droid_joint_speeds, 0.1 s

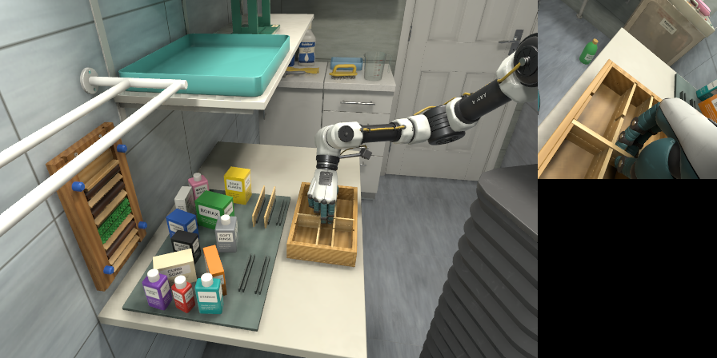R joints -2 45 100 78 -76 -63, 374 -349 50, 0 2 -100, 39 92 2, 0, tips 15 41 124, 23 55 126, 6 56 125, -10 43 56, -22 41 51. Torso joints 437. Base. Camera 657 422 696, -13 -83 -54, -99 17 -2

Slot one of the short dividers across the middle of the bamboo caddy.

[0.00, 0.00, 0.00, 0.00, 0.00, 0.00, 1.00, -0.009, -0.011, 0.010, 0.000, 0.000, 0.000, 0.000, 0.000, 0.000, 0.000, 0.000, 0.000, 0.000, 0.000, 0.000, 0.000, 0.000, 0.000, 0.00]
